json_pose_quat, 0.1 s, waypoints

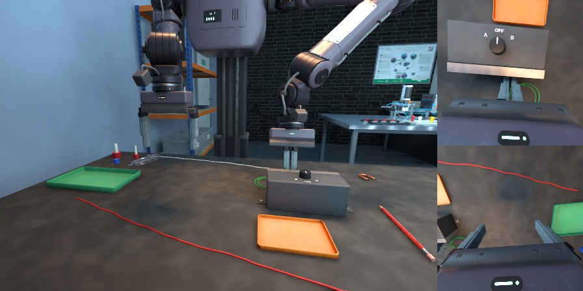R 469 -62 146, 0 0 -100, 0 -100 0, 110. L 373 229 52, 26 0 -97, 1 -100 0, 4. Base. Camera 936 159 259, -95 -20 -23, -21 98 0
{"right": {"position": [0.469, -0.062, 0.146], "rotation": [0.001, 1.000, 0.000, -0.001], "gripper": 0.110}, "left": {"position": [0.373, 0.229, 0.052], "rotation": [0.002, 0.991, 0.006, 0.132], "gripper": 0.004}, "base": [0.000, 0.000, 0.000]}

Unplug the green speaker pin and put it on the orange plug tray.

{"right": {"rotation": [0.000, 1.000, 0.000, -0.001]}, "left": {"position": [0.365, 0.228, 0.052], "rotation": [-0.002, 0.992, 0.001, 0.129], "gripper": 0.000}}
